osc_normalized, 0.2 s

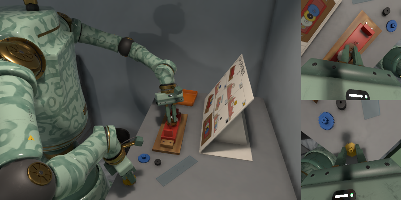R 308 -248 20, 25 14 -96, 47 -88 -1, 28. L 504 -22 71, 4 -35 -93, -100 -10 -1, 12. Base. Camera 349 -767 623, 8 86 -51, 99 -12 -6

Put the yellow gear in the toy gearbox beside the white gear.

[0.003, -0.001, 0.003, 0.000, 0.000, 0.000, 0.99, 0.000, 0.000, 0.000, 0.000, 0.000, 0.000, 1.00, 0.000, 0.000, 0.000]
